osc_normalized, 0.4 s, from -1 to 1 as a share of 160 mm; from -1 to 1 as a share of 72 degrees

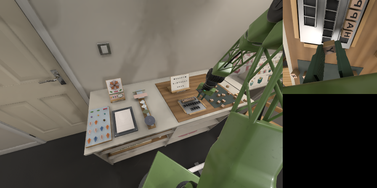R 726 85 66, 1 0 -100, 29 96 0, 23. Base. Camera 8 236 687, 59 36 -73, 52 -85 0

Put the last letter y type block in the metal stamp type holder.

[-0.487, 0.383, -0.025, -0.003, 0.001, -0.250, 1.00, 0.000, 0.000, 0.000]
